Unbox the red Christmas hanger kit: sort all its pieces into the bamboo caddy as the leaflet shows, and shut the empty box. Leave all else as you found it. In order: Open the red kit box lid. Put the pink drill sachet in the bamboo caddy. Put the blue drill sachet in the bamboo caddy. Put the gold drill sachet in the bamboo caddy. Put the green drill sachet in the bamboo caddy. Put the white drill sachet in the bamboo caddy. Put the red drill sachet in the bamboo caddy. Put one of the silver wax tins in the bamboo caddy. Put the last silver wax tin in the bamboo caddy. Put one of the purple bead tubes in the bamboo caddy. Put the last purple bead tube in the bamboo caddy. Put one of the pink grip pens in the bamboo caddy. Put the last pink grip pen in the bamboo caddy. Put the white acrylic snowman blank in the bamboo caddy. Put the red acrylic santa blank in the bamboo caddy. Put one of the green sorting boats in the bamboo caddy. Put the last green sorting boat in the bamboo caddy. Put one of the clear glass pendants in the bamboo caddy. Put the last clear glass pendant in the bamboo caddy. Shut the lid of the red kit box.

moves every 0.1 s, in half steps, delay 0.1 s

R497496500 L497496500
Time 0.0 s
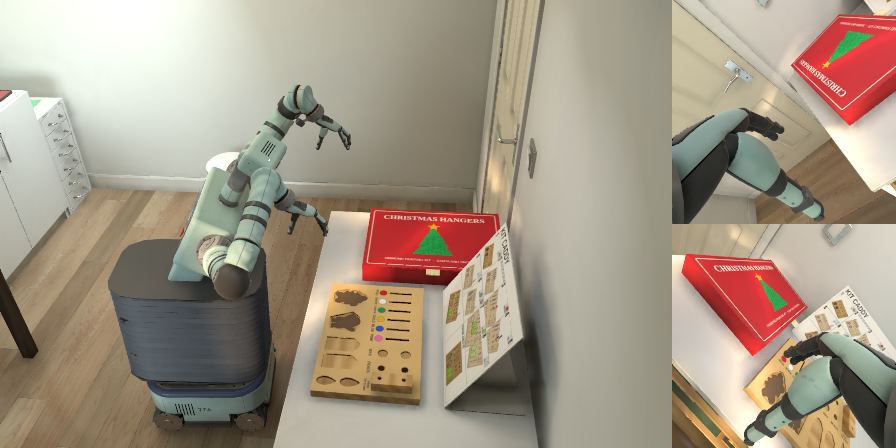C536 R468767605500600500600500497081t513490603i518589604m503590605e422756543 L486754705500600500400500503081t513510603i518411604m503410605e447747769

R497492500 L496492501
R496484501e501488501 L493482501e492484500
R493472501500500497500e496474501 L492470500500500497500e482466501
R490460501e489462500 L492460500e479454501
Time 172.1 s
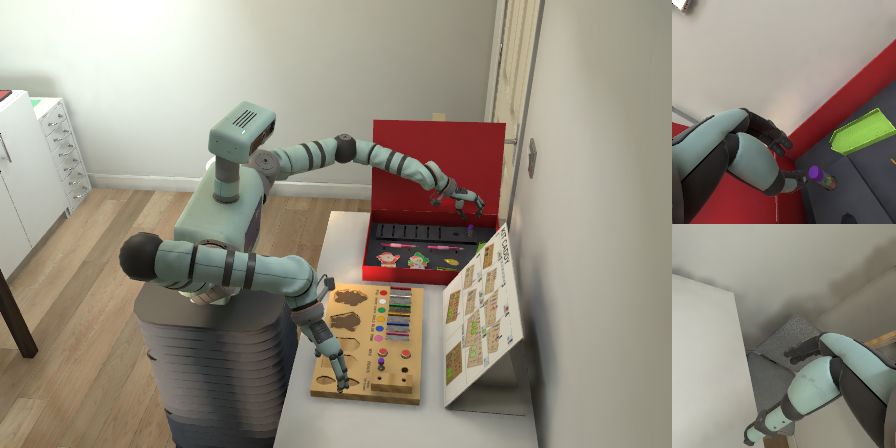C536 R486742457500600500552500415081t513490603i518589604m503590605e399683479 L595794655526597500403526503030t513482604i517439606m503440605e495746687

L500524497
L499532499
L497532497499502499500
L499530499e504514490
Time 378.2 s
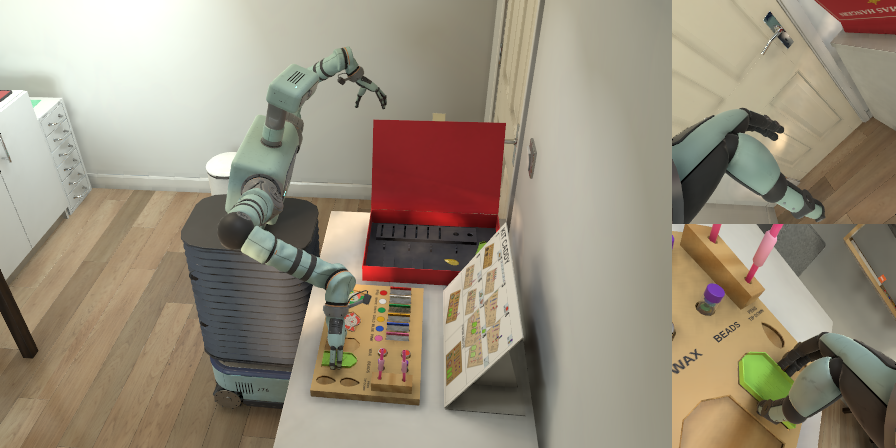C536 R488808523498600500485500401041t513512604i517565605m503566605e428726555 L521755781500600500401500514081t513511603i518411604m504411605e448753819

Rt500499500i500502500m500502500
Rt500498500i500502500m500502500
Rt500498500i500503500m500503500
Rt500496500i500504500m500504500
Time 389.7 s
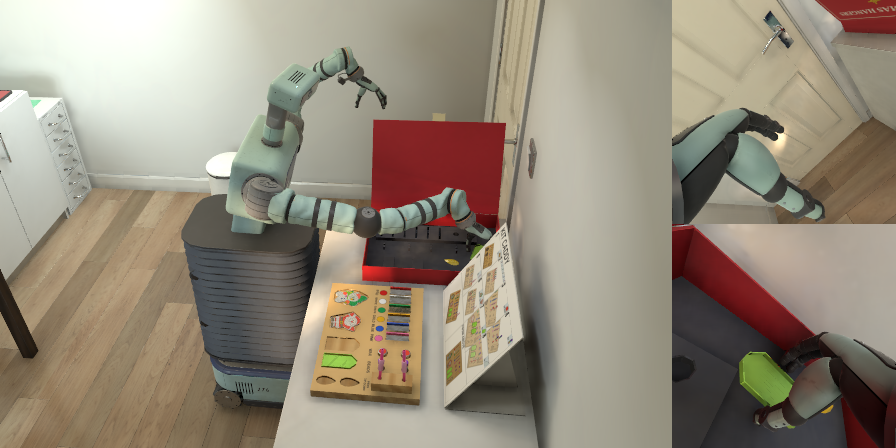C536 R600813633500600500592500461057t512504604i518574605m503574605e509765613 L521755782500600500401500514081t513511603i518411604m504411605e448753819

hold
R496498499t500504500i500497500m500497500
Rt500506500i500495500m500495500
Ri500495500
Rt500505500i500495500m500495500
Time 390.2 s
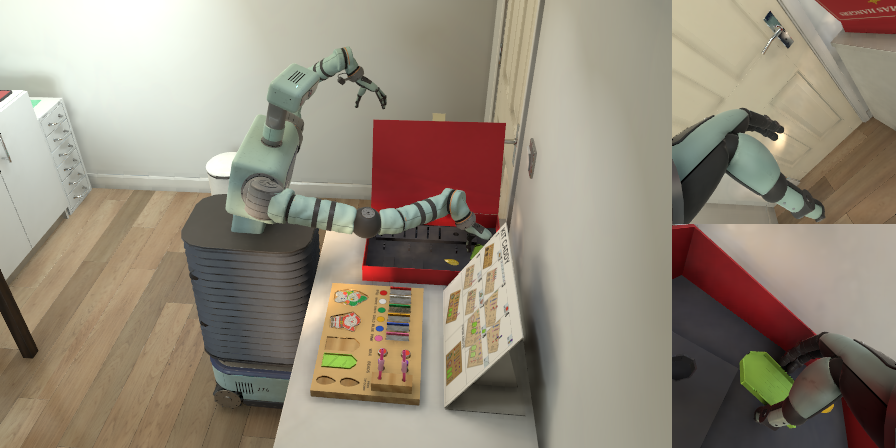C536 R600813633500600499592500461052t512507604i518572605m503572605e509766612 L521755782500600500401500514081t513511603i518411604m504411605e448753819

Rt500505500i500495500m500495500
Ri500495500m500495500
Rt500504500i500495500m500495500
Rt500501500i500499500m500500501
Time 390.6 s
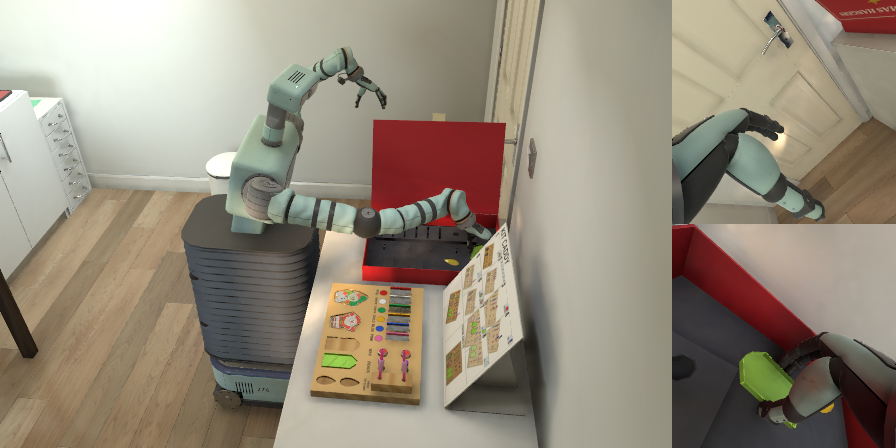C536 R600813633500600500592500461043t512511604i518566605m503567605e509766612 L521755782500600500401500514081t513511603i518411604m504411605e448753819

Rt501506500i500497500m500499500
Rt501508500
Rt501508499i500496499m500498499
Rt500508499i500495499m500497499
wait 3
R497490497
R497480497
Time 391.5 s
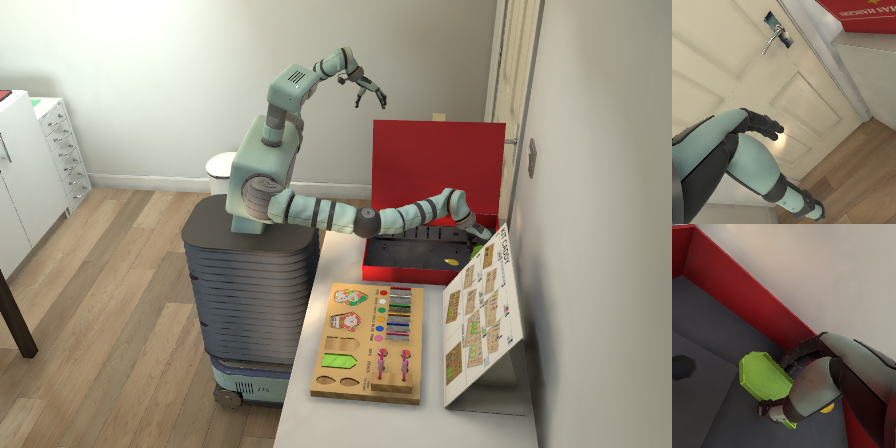C536 R600813633500600500592500461041t513512604i518566605m503566605e509766613 L521755782500600500401500514081t513511603i518411604m504411605e448753819

R497462500
R493444498
R479426490500504500500
R461420477500510500500e492470449
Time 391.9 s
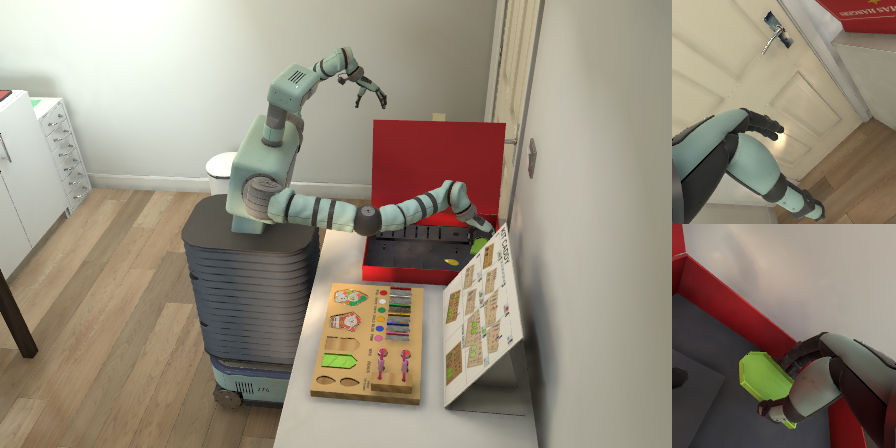C536 R599804632500600500592500461041t512512604i518566605m503566605e509763611 L521755782500600500401500514081t513511603i518411604m504411605e448753819

R437442461500516500500e479482423
R416470448500520500500e466498410
R406484443501522501500
R405490442501524501500
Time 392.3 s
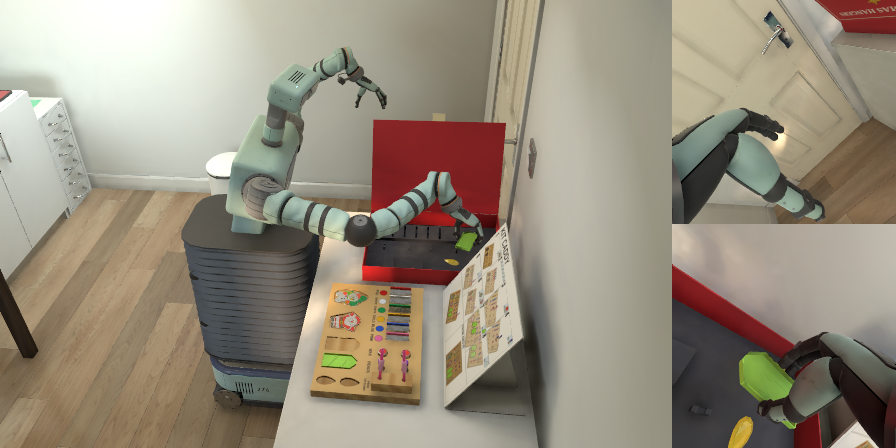C536 R585793624501600499586499450041t512512604i518566605m503566605e504759594 L521755782500600500401500514081t513511603i518411604m504411605e448753819

R405494442500524503500
R406496443500524503500
R408498439500526503500
R406498438501526504500
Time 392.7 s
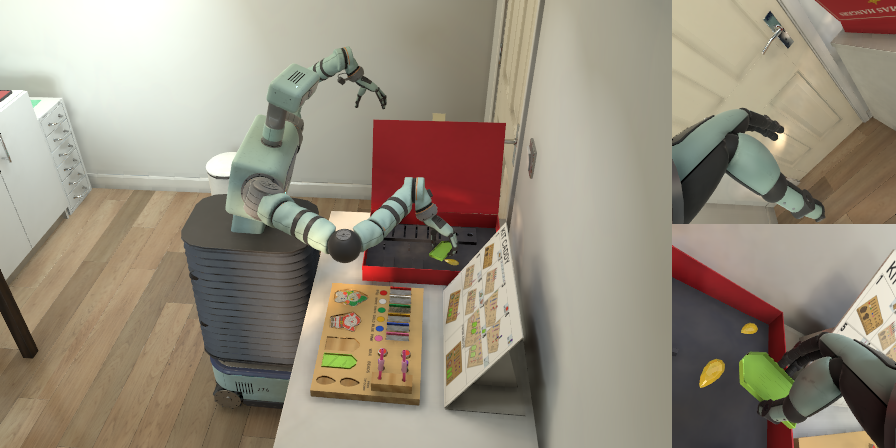C536 R564792611502600499576498435041t512512604i518566605m503566605e493758576 L521755782500600500401500514081t513511603i518411604m504411605e447753819

R408498436500526503500
R411498436500526503500
R412500435500526503500
R412500432500528503500
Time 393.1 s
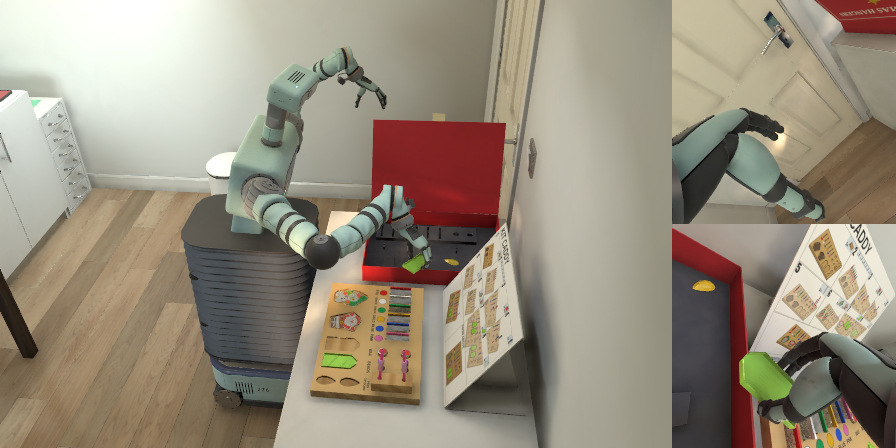C536 R547792599501600500564499423041t512512604i518566605m503566605e479752563 L521755782500600500401500514081t513511603i518411604m504411605e448753819

R415502429500528503500
R416502428500528503500
R416502425501530501500
R419502422501532501500
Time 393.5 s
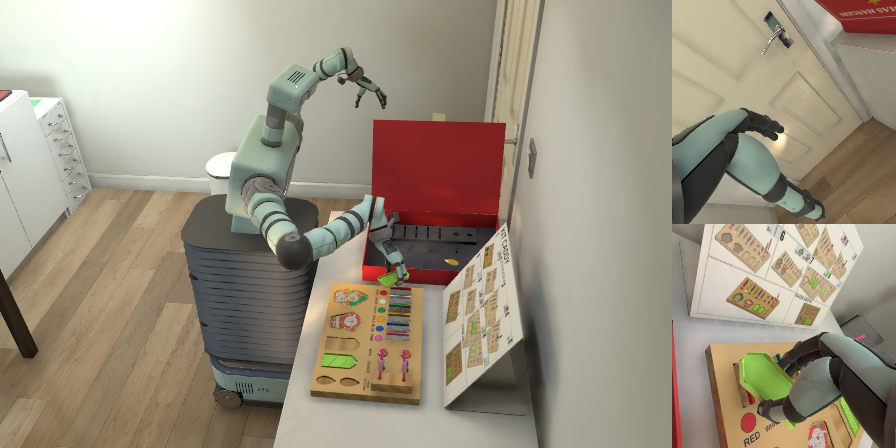C536 R526793582501600500544499410041t512512604i518566605m503566605e462744555 L521755782500600500401500514081t513511603i518411604m504411605e448753819

R424504421500532503500
R425504420500530503500
R428506417499532501500
R431506417500532500500
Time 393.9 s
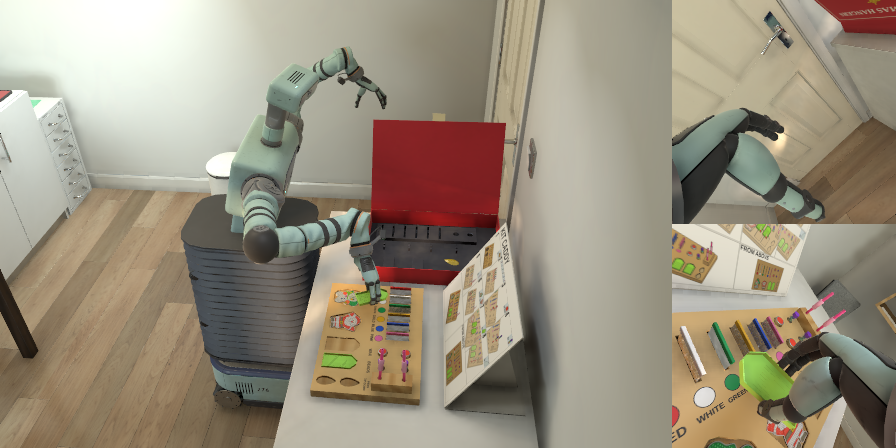C536 R511794567500600500525500403041t512512604i518566605m503566605e442735552 L521755782500600500401500514081t513511603i518411604m504411605e448753819

R435508415500532500500
R436510414499532501500
R442520417499530501500
R450532428500526500500
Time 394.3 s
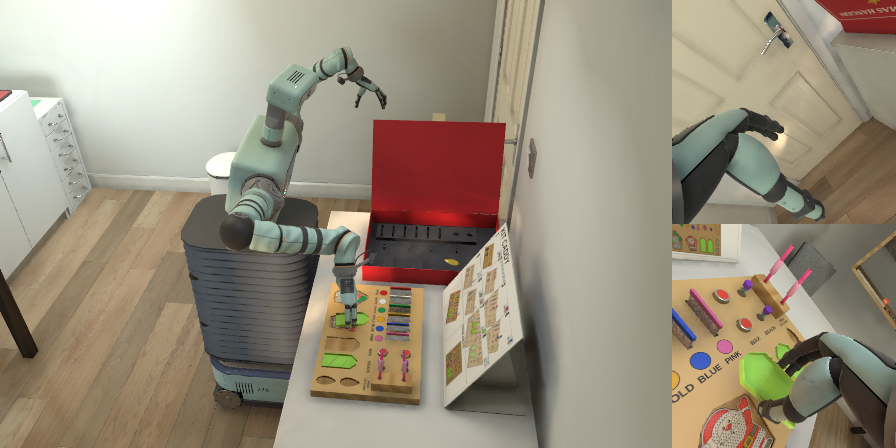C536 R495797546500600500497500400041t512512604i518566605m503566605e428726554 L521755782500600500401500514081t513511603i518411604m504411605e448753819

R468542453500518500500
R486542480
R496524496499502501500
R497506500
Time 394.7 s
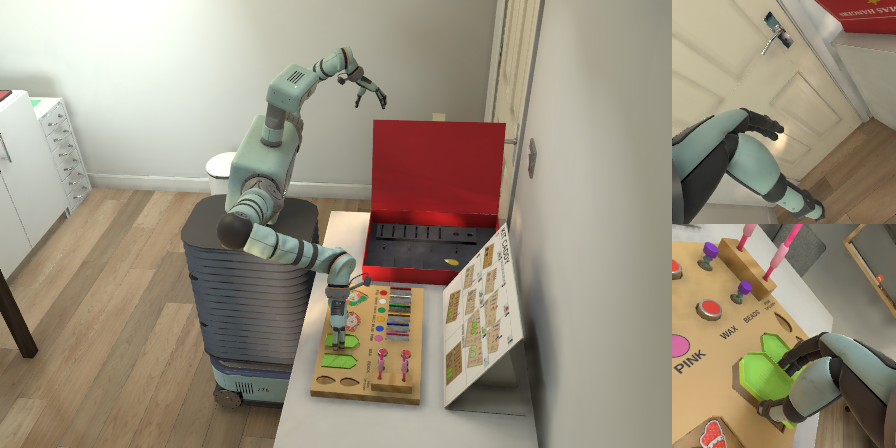C536 R490805537500600500487500401041t512512604i518566605m503566605e427726555 L521755781500600500401500514081t513511603i518411604m504411605e448753819

hold
hold
hold
hold
R500496503
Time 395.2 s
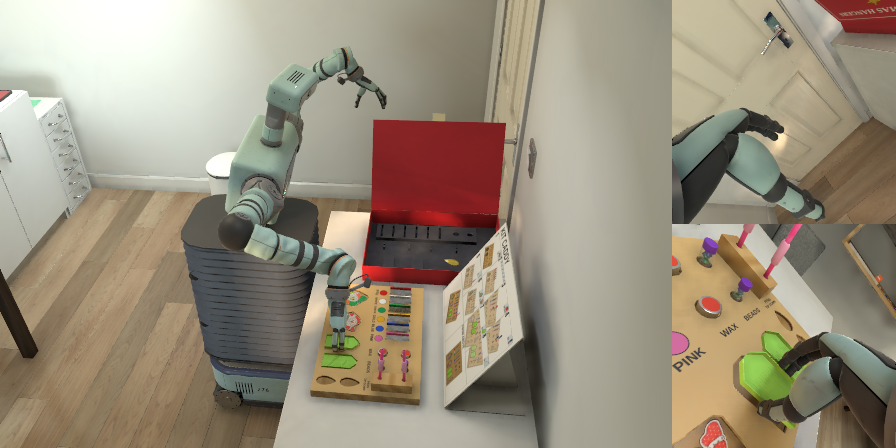C536 R489807537499600500486500401041t512512604i518566605m503566605e428726554 L521755782500600500401500514081t513511603i518411604m504411605e448753819

R500496503
hold
R500498500
hold
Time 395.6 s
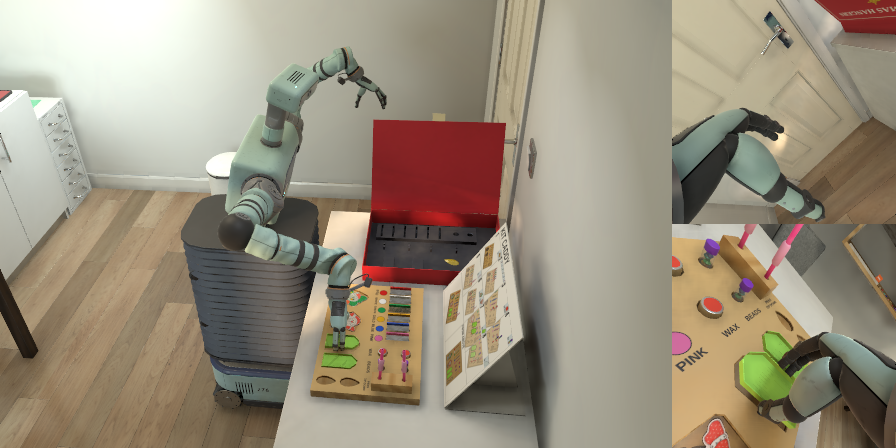C536 R490806537499600500486500401041t512512604i518566605m503566605e428727554 L521755781500600500401500514081t513511603i518411604m504411605e448753819

hold
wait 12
R496500501503502500500
R496502501504502501500
R497504500504502501500
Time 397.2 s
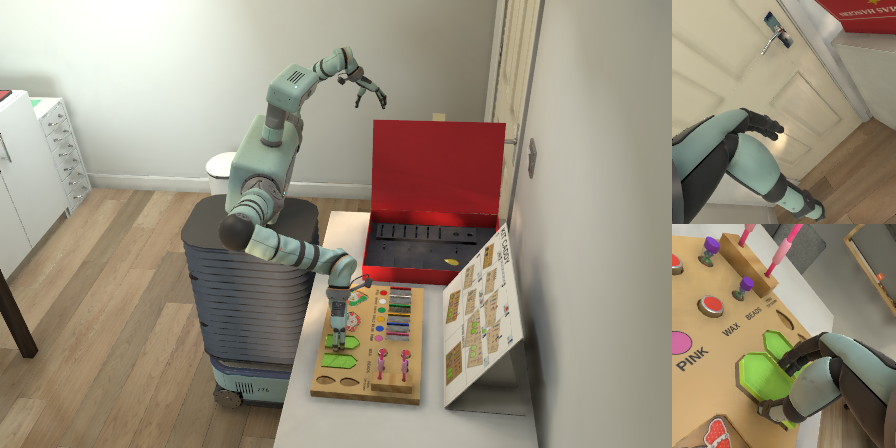C536 R490807537499600501485501401041t512512604i518566605m503566605e428727554 L521755781500600500401500514081t513511603i518411604m504411605e448753819

Rt501506499i499497500m500498500
Rt500502500i500499500m500499500
Rt500499500i500501500m500501500
Rt500499500m500501500
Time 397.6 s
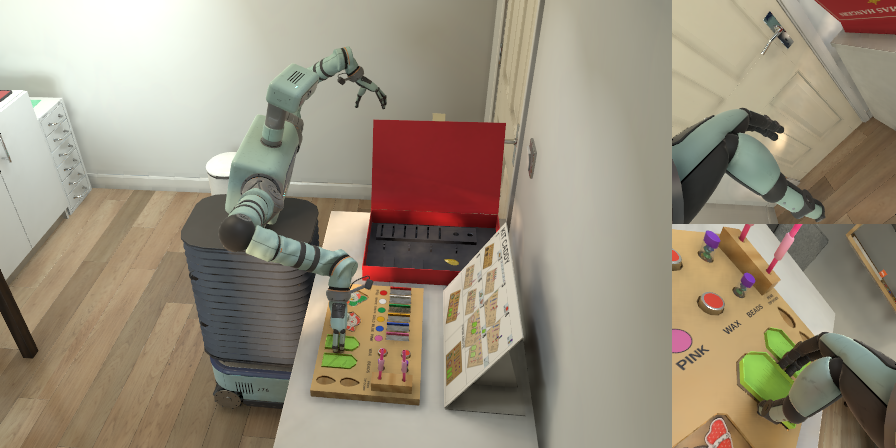C536 R490808538498600503485502401042t512512604i518566605m503566605e428727554 L521755781500600500401500514081t513511603i518411604m504411605e448753819

Rt500498500i500502500m500502500
Rt500497500i500503500m500503500
Rt500496500i500504500m500504500
Rt500497500
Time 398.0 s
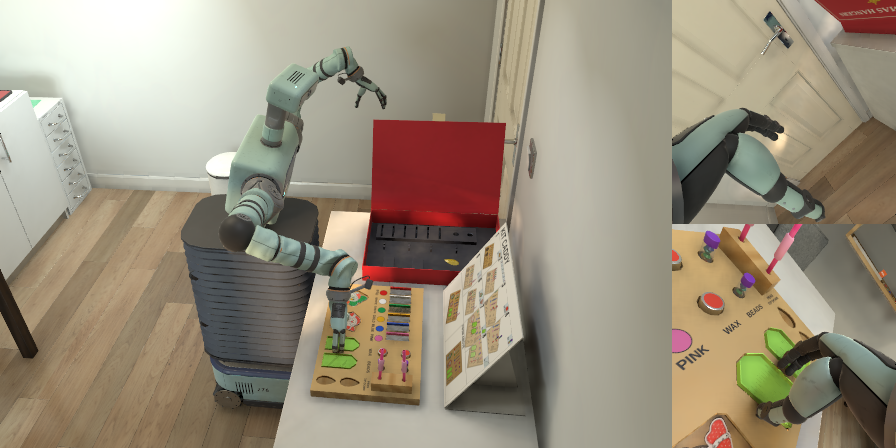C536 R490808538498600503485502401048t512509604i518569605m503569605e428727554 L521755781500600500401500514081t513511603i518411604m504411605e448753819

hold
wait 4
R499492501
R499484501
R497472500
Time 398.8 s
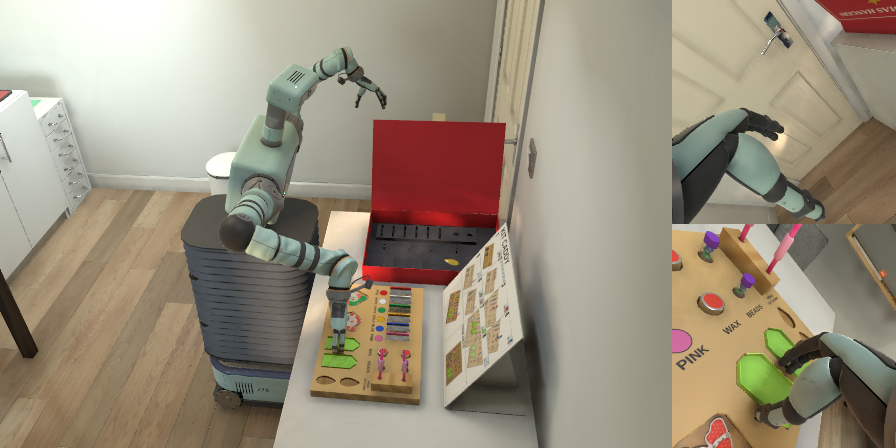C536 R490807538498600503485502401052t512507604i518571605m503571605e428727554 L521755781500600500401500514081t513511603i518411604m504411605e448753819

R497462500
R499450501
R499444501
R499450499
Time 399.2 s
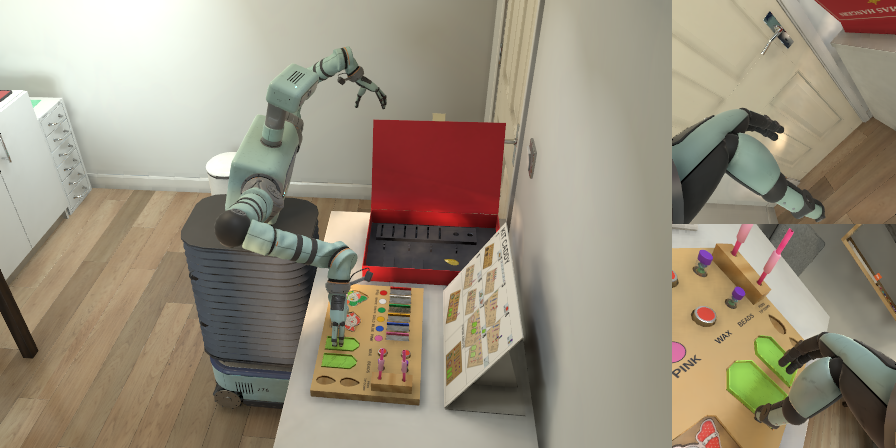C536 R490801538499600503485502401052t512507604i518571605m503571605e425724556 L521755781500600500401500514081t513511603i518411604m504411605e448753819

R499462499
R497478500
hold
hold
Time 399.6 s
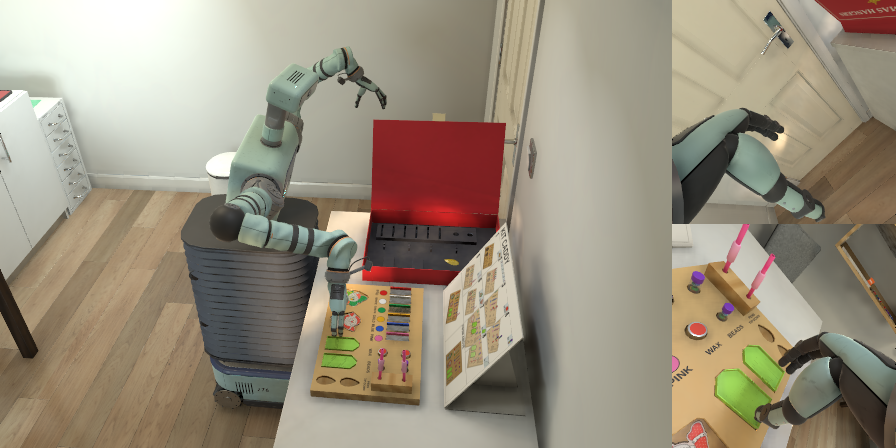C536 R490791538498600503485502401052t512507604i518571605m503571605e423721557 L521755782500600500401500514081t513511603i518411604m504411605e448753819

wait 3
Rt500499500i499503500m500497499
Rt500494501i498508501m500485493
Rt500487500i496514500m501469476
Rt501485499i496514499m502472466
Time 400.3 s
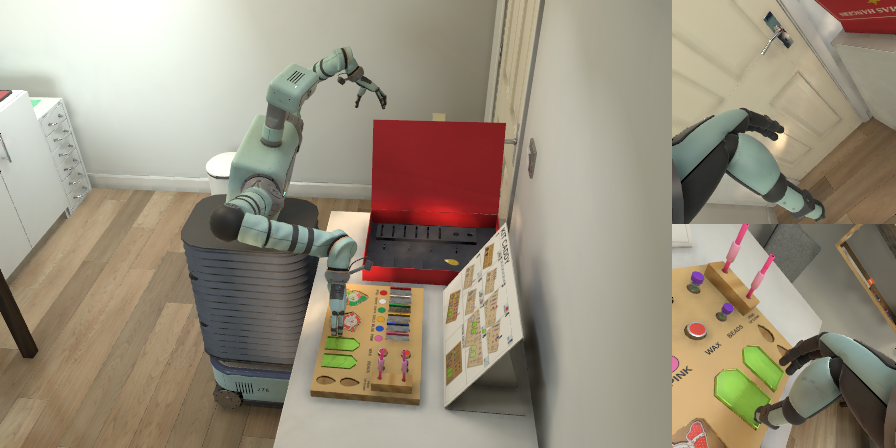C536 R490791538498600503485502401052t512506605i517573605m503569604e423721557 L521755781500600500401500514081t513511603i518411604m504411605e448753819

Rt501489498m502483468
Rm501494481
Rm500498492
Rm500499497
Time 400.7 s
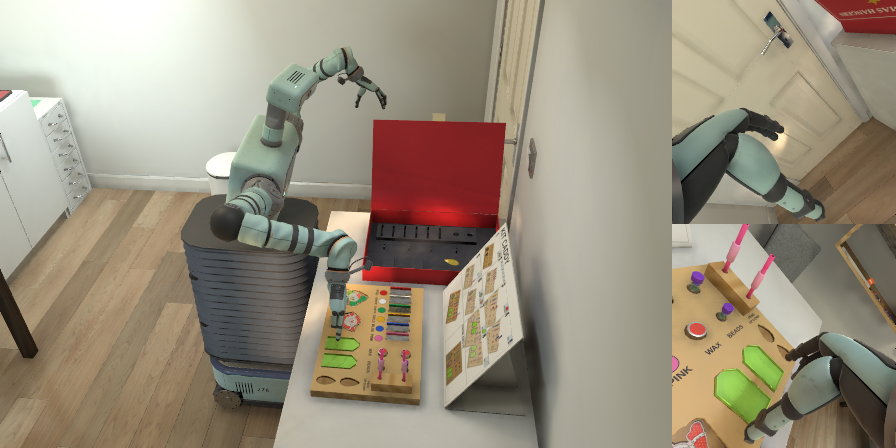C536 R490791538498600503485502401059t513490604i513587605m505537566e423721557 L521755781500600500401500514081t513511603i518411604m504411605e448753819

hold
Rm500500499
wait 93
R507482510499492501500t500505501i500495501
R515466521499482504500t500509500i500490495e501508496
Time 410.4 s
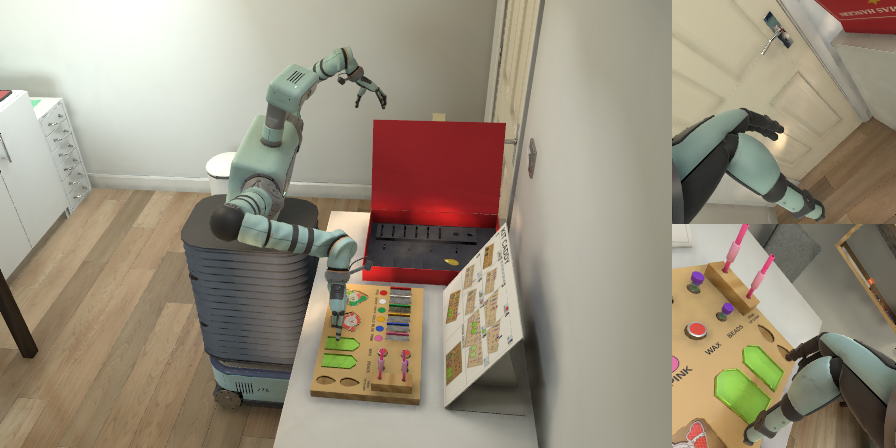C536 R490791538498600503485502401060t513489603i513587605m505536563e423721557 L521755781500600500401500514081t513511603i518411604m504411605e448753819

R524464530500474506500t500511496i500488491
R530470537501470507500t500513489i500491488
R533474543500466508500t500512487i500492489
R536476543498464507500t500511490i500490494
